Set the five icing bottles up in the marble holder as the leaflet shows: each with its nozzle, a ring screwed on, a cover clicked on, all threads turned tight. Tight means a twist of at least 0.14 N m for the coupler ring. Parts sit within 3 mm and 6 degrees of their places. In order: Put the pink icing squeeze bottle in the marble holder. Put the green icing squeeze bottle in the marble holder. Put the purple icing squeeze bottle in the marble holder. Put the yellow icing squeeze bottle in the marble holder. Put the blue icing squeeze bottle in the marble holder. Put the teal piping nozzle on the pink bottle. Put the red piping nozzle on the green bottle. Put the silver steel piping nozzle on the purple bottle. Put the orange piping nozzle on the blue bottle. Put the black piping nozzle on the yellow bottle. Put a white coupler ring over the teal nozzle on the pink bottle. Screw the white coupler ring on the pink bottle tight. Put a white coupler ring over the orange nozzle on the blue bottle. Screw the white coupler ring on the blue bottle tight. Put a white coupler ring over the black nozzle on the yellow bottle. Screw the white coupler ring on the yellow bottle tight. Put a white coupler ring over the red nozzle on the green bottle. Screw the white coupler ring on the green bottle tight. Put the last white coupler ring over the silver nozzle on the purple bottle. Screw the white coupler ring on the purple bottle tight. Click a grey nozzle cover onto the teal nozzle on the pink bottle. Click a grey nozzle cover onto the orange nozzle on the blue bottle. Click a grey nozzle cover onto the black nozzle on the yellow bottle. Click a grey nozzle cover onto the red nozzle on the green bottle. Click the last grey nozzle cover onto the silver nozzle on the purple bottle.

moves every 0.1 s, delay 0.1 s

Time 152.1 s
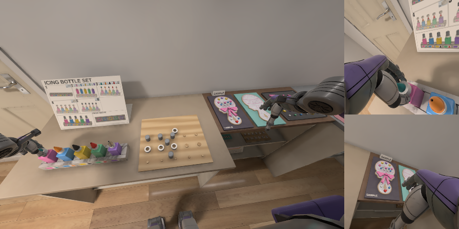C548 R599591330500600500535500594096t515488623i521606624m504606625r487607622e626534240 L353623307500600499577500437025t516476624i524435625m506436625r490458557e374539227

L500501499500534499500r500499499
L499501499500531500500
L499501499501527500500
L499501499501524500500
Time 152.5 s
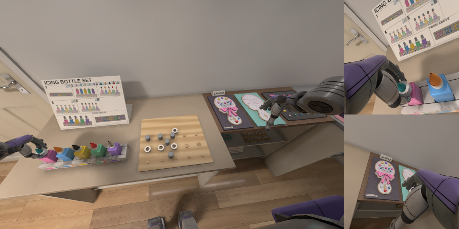C548 R599591330500600500535500594096t515488623i521606624m504606625r487607622e626534240 L354623307500600500538500407025t517476624i524435625m506436625r490457556e374535223

L499501499500521500500
L499501499499519500500t500467488
L499501500499519500500
L500500500500519500500
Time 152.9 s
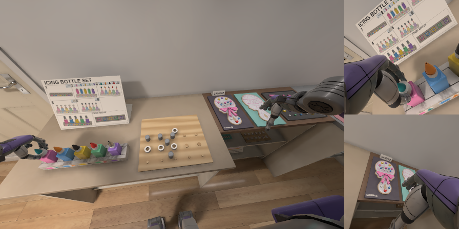C548 R599591330500600500535500594096t515488623i521606624m504606625r487607622e626534240 L353623307500600500510500400025t517476624i524435625m506436625r490457556e374536223

L500500499500519500500
L500500499500519500500
L500501500500519500500
L500501500500519500500
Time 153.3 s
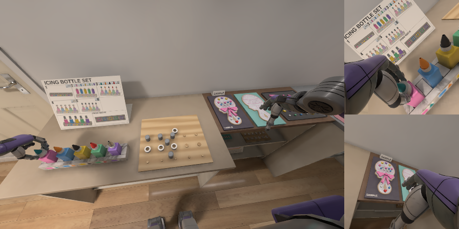C548 R599591330500600500535500594096t515488623i521606624m504606625r487607622e626534240 L353623307500600500483500401025t516476624i524435625m506436625r490457556e374538226

L500500500500519500500e501507513
L500500499500519500500
L500500499500519500500
L500500499499519500500
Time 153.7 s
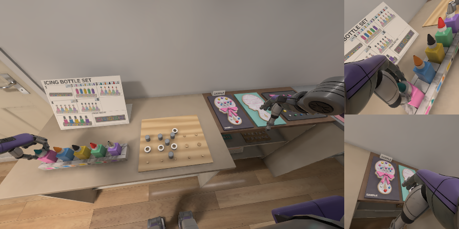C548 R599591330500600500535500594096t515488623i521606624m504606625r487607622e626534240 L354622307500600501458501409025t518476624i523435625m506437625r490457556e375541230

L500501499499517500500t497467488m500514494
L500501500500512500500
L500500499500508500500
L500500499499507500500t494468488
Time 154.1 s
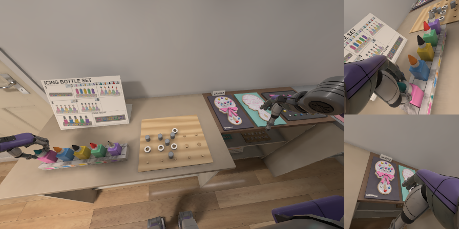C548 R599591330500600500535500594096t515488623i521606624m504606625r487607622e626534240 L353623307501600501440501420025t520476624i523434625m506438624r490457556e376545236

L500501499499507500500
L500501499500507501500
L500500499500507501500
L500501499500507500500
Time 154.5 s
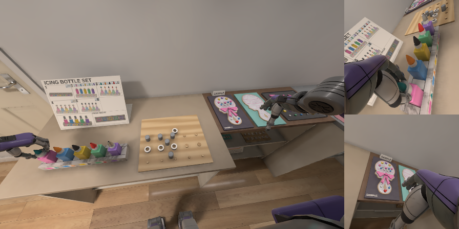C548 R599591330500600500535500594096t515488623i521606624m504606625r487607622e625534240 L353623307500600500433500426025t519476624i523434625m507437624r490457556e377547239

L500501499500507500500t493468488
L500500500500500500500
hold
hold
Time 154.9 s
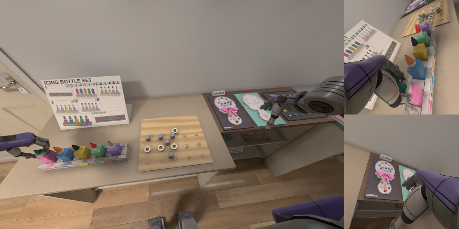C548 R599591330500600500535500594096t515488623i521606624m504606625r487607622e626534240 L353623307501600501431501428025t518476624i524434625m507438624r490457556e378548241

hold
Lt493468487m499512495
Lt495469488i498517494
L500500499500500500500t496485496i499508498m500506498
L500500499500499500500t501500500i499500500m501500500
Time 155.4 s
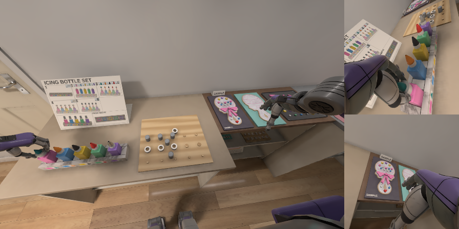C548 R599591330500600500535500594096t515488623i521606624m504606625r487607622e625534240 L353623307500600501431501427024t517475624i524434625m506438625r490457556e377548240

L500499499500499500500t501501500i500499500m501499500
Lt500502500i500499500m501499500
L500494500500500500500t499502500i500498500m500498500
L501484501t499503500i500497500m500497500
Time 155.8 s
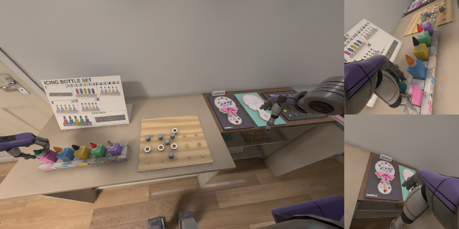C548 R599591330500600500535500594096t515488623i521606624m504606625r487607622e626534240 L353622307500600501432501426029t519478624i524432626m507436625r490457556e377547239

L509471502t498507500i500492500m500489500r500501504
L522463502500501500500t498504500i500494500m500491500r500501505
L539465504500502500500t498502500r500501506
L554473507500503500500t498499500r500501506
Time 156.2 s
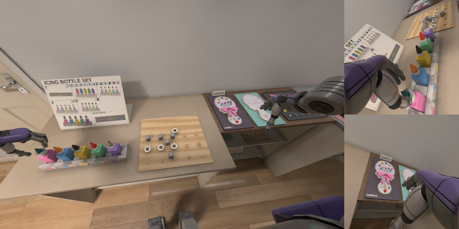C548 R599591330500600500535500594096t515488623i521606624m504606625r487607622e626534240 L357612308500600500432500427042t517483625i524425626m507427625r490458559e375541234

L563486508500503500500r500501505
L565494508500503499500t499499500
L565500507500503499500
L564503508500503499500r500500501
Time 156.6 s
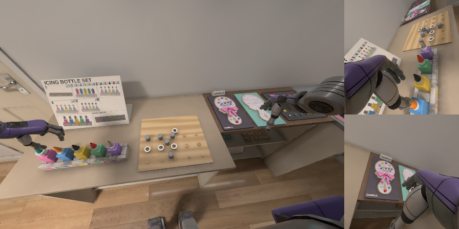C548 R599591330500600500535500594096t515488623i521606624m504606625r487607622e625534240 L381605310499600500429500429043t515482625i524425626m507425625r490459565e374535226

L566504508500504499500
L565504508500504499500
L565504508500504499500e502510520
L565504508500503499500
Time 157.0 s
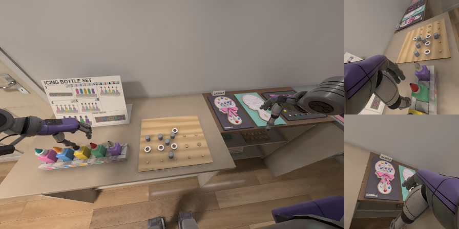C548 R599591330500600500535500594096t515488623i521606624m504606625r487607622e626534240 L408606313500600500426500433042t515482625i524425626m507425625r490459566e374538230

L564504508500503500500
L565504507500504500500
L565504507500504500500
L565504507500503499500
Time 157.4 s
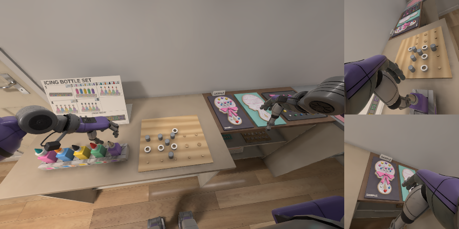C548 R599591330500600500535500594096t515488623i521606624m504606625r487607622e626534240 L435608316500600500423500437042t515482625i524425626m507425625r490459566e377544242

L564504508501503499500e520521541
L565505508501503500500e525521544
L565506508500503500500
L565508507500503500500
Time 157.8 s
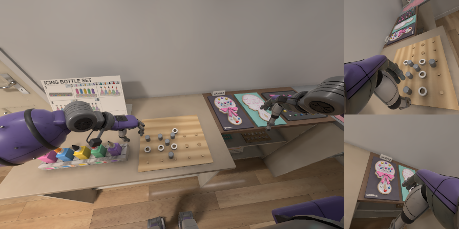C548 R599591330500600500535500594096t515488623i521606624m504606625r487607622e626534240 L462610319500600500420500440042t515482625i524425626m507425625r490459566e385553259

L563513507500503500500
L562519507500503500500
L554528506501503499500
L546538505501503499500
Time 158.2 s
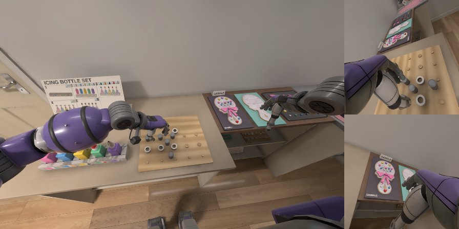C548 R599591330500600500535500594096t515488623i521606624m504606625r487607622e626534240 L488615322499600499417499444042t515482625i524425626m507425625r490459566e402564275

L532539503
L517534501500501500500
L506525501e509507499
L500516501
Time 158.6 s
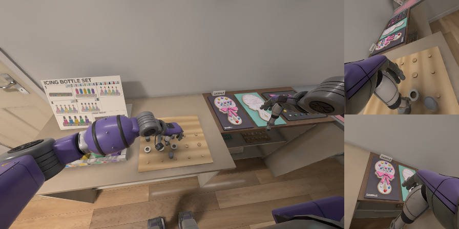C548 R599591330500600500535500594096t515488623i521606624m504606625r487607622e625534239 L503630323500600500416500446042t515482625i524425626m507425625r490459566e415573279

L499508501
hold
hold
hold
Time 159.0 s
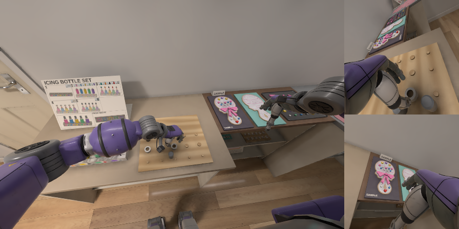C548 R599591330500600500535500594096t515488623i521606624m504606625r487607622e626534240 L503634324500600500416500447042t515482625i524425626m507425625r490459566e416574279

hold
L499508500
L500516500
L500522500
L500523500
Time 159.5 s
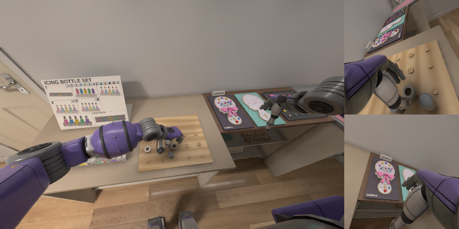C548 R599591330500600500535500594096t515488623i521606624m504606625r487607622e626534240 L503638324500600500416500446042t515482625i524425626m507425625r490459566e417576278

L500519500
L500513500
L500507500
hold
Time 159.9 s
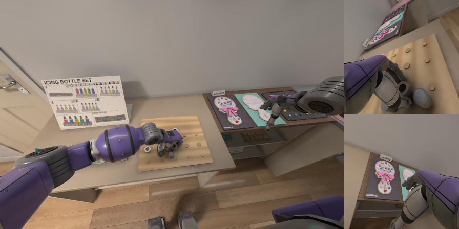C548 R599591330500600500535500594096t515488623i521606624m504606625r487607622e626534240 L503645324500600500416500447042t515482625i524425626m507425625r490459566e419579277

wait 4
L500499501
hold
hold
hold
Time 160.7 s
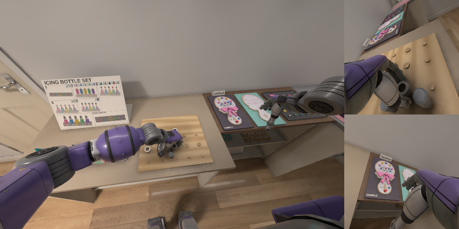C548 R599591330500600500535500594096t515488623i521606624m504606625r487607622e626534240 L503645324500600500416500446042t515482625i524425626m507425625r490459566e419579277

Lt500495500i500505500m500505500
hold
Lt500495500i500506500m500505500
Lt500495500i500506500m500505500
Lt500495500i500506500m500505500
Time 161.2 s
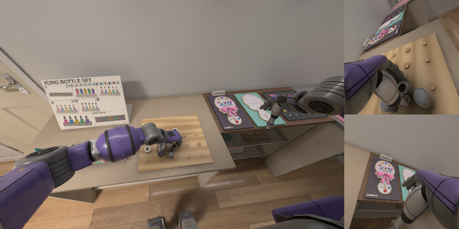C548 R599591330500600500535500594096t515488623i521606624m504606625r487607622e626534240 L503645324500600500416500446032t515477625i524430626m507430625r490459566e419579277

Lt500499500i500506500m500505500
Lt500496499i500502499m500501499
Lt501489497i499504498m500503498r500500498
Lt502481495i499506497m499505497r500500497
